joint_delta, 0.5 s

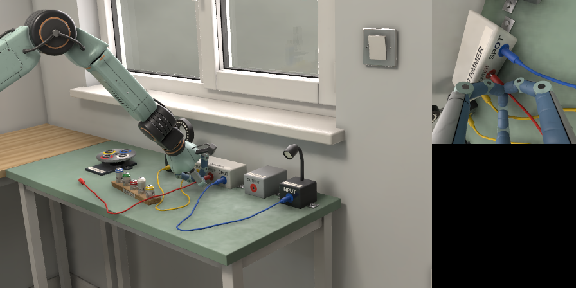R joints 10 46 88 -95 -16 -97, 674 -60 24, 59 15 -79, -79 -8 -61, 1, tips 0 -8 131, 9 3 134, -8 2 134. Torso joints 248. Base. Camera -295 -1435 601, 58 77 -27, 79 -61 -6

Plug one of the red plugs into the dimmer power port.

R495522451404499603501t500510494i482493485m520491483
